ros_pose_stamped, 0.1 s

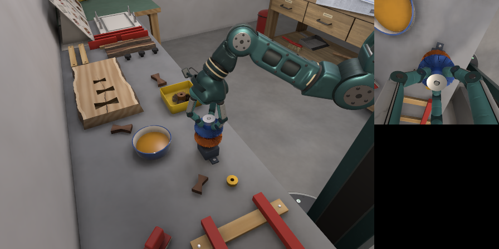R 439 -191 974, 0 0 -100, -100 8 0, 26, tips 0 -21 152, 19 11 152, -19 11 152. Base. Camera 609 277 1430, -16 -71 -68, -96 26 -4
pose: {position: {x: 0.4394, y: -0.1911, z: 0.9738}, orientation: {x: 0.677, y: -0.736, z: -0.001, w: 0.001}}
gripper: {position: 0.0263}
thumb: {thumb_x: 0.0000, thumb_y: -0.0208, thumb_z: 0.1521}
index: {index_x: 0.0185, index_y: 0.0107, index_z: 0.1520}
middle: {middle_x: -0.0192, middle_y: 0.0111, middle_z: 0.1520}
base: {forward: 0.0000, left: 0.0000, turn_left: 0.000}

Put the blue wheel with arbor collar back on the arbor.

pose: {position: {x: 0.4394, y: -0.1911, z: 0.9662}, orientation: {x: 0.677, y: -0.736, z: -0.001, w: 0.001}}
gripper: {position: 0.0114}
thumb: {thumb_x: 0.0000, thumb_y: -0.0052, thumb_z: 0.1452}
index: {index_x: -0.0011, index_y: -0.0011, index_z: 0.1411}
middle: {middle_x: 0.0008, middle_y: 0.0001, middle_z: 0.1411}
